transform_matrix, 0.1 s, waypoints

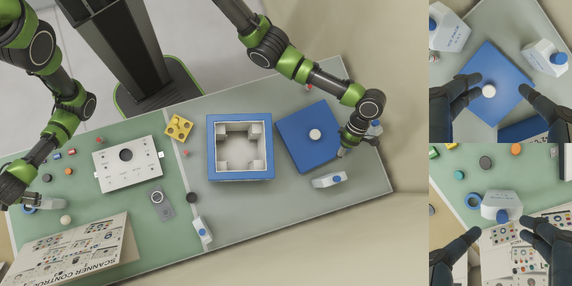R 278 -594 212, 15 -9 -98, 54 84 0, 54, tips 0 -36 146, 12 35 146, -12 35 147. L 735 422 214, 15 8 -98, 47 -88 0, 51, tips 0 35 145, 12 -34 146, -12 -34 146. Base. Camera 612 -54 1350, -12 9 -99, 57 82 1
right matrix: -0.826 0.544 0.148 0.278 0.535 0.839 -0.095 -0.594 -0.175 0.001 -0.985 0.212; gripper: 0.054; thumb: 0.000 -0.036 0.146; index: 0.012 0.035 0.146; middle: -0.012 0.035 0.147
left matrix: 0.870 0.469 0.155 0.735 0.461 -0.883 0.084 0.422 0.176 -0.002 -0.984 0.214; gripper: 0.051; thumb: 0.000 0.035 0.145; index: 0.012 -0.034 0.146; middle: -0.012 -0.034 0.146
base: 0.000 0.000 0.000

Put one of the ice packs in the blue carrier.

right matrix: -0.825 0.545 0.150 0.281 0.537 0.838 -0.093 -0.593 -0.176 0.004 -0.984 0.203; gripper: 0.049; thumb: 0.000 -0.031 0.146; index: 0.012 0.030 0.146; middle: -0.012 0.030 0.147
left matrix: 0.868 0.472 0.156 0.735 0.464 -0.882 0.084 0.422 0.177 0.000 -0.984 0.214; gripper: 0.052; index: 0.012 -0.034 0.147; middle: -0.012 -0.034 0.147
